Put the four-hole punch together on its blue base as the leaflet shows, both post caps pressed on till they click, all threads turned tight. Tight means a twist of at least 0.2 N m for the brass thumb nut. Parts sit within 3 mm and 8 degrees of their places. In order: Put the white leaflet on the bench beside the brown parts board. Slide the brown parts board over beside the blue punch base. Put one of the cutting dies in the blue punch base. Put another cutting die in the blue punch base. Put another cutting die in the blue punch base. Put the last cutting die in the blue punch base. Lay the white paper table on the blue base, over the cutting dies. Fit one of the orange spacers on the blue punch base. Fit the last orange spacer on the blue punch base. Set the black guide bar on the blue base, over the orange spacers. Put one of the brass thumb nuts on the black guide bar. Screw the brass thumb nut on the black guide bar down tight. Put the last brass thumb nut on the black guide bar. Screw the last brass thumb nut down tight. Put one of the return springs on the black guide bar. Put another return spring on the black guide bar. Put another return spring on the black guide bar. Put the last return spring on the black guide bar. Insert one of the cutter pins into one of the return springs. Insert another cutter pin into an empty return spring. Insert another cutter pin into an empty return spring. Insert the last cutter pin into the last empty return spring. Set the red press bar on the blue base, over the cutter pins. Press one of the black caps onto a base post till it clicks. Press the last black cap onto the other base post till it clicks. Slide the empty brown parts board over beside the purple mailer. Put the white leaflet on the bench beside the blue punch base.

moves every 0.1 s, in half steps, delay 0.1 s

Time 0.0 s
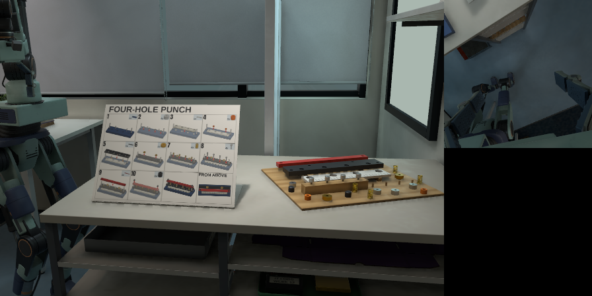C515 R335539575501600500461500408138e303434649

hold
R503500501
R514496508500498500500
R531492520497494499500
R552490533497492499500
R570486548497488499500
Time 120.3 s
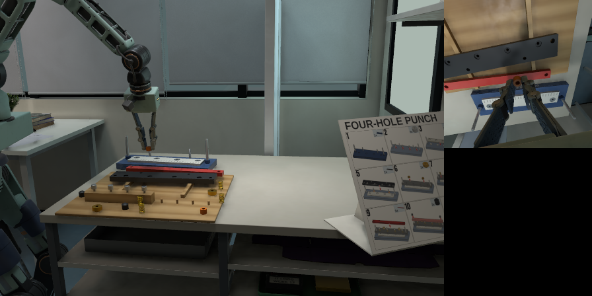C515 R441576574502596527400500507017e374453555

R567504594499514498500
R568506596499514498500
R564512593501514497500
R563516589501514497500e535544546
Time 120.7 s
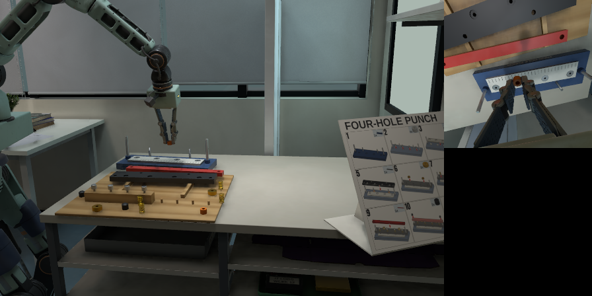C515 R457577597504596526402499519017e383460568

R553520576501512497500
R542524559499510498500
R526524535
R513520516501504497500
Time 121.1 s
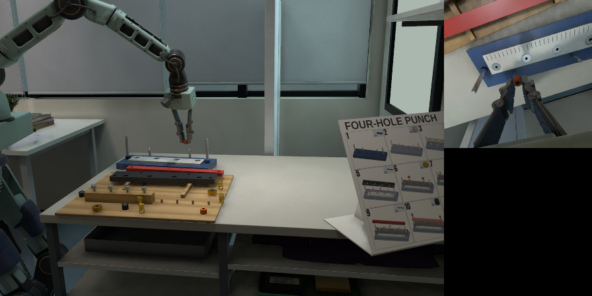C515 R468581614506596526404499527017e390470578

R504510505
R500504500
hold
hold
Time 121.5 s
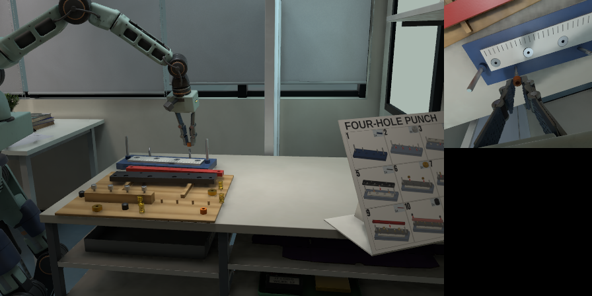C515 R470584617508596526404500529017e392472579

hold
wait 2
R502504499
R502508499
R500510500
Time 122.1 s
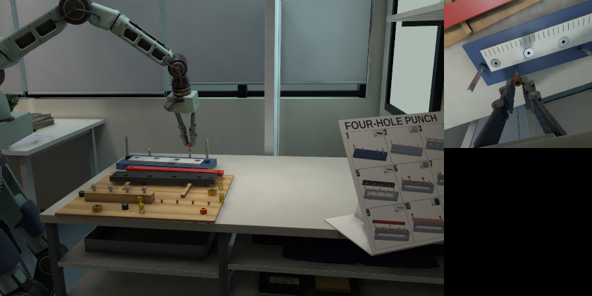C515 R470584617508596526404500529017e392472579

R500506500
R500506500
R500508500
R500508500
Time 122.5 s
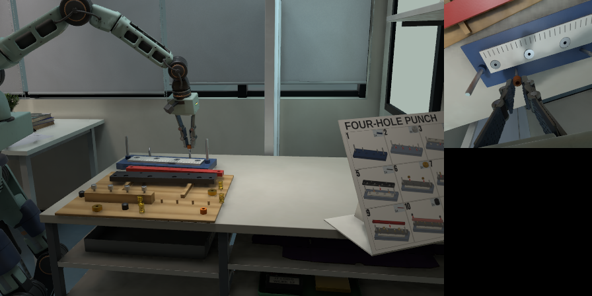C515 R470586617508596526404500529017e392473579

hold
hold
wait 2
R502510499
R502522499
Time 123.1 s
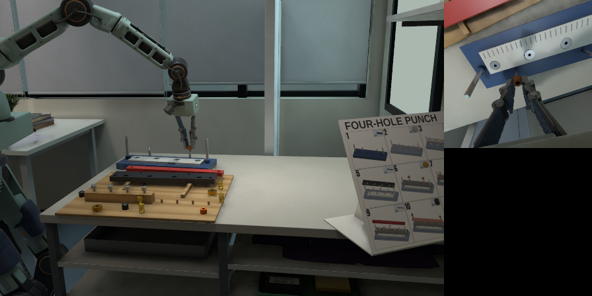C515 R470587617508596526404500529017e393474579

R501530502
R500532500
R500538500
R502528499
